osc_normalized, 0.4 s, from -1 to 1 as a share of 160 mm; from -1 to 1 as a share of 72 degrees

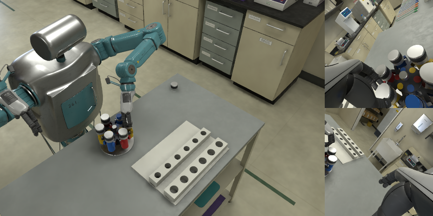R 299 -314 322, 0 0 -100, 100 -1 0, 96, tips 15 -12 123, 21 106 124, 4 106 125. L 455 14 143, 1 0 -100, -65 76 -1, 32, tips 15 -24 124, 21 -71 125, 4 -70 125. Base. Camera 1035 -568 1016, -40 59 -70, 83 56 1

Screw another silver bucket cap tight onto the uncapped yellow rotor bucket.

[0.000, 0.000, 0.000, 0.000, 0.000, 0.000, -1.00, 0.000, 0.000, 0.000, 0.000, 0.000, 0.000, 0.000, 0.000, 0.000, 0.003, -0.004, 0.000, 0.000, -0.003, -0.517, 0.65, -0.002, 0.006, 0.000, 0.000, 0.000, 0.000, 0.000, 0.000, 0.000, 0.000, 0.000, 0.000]
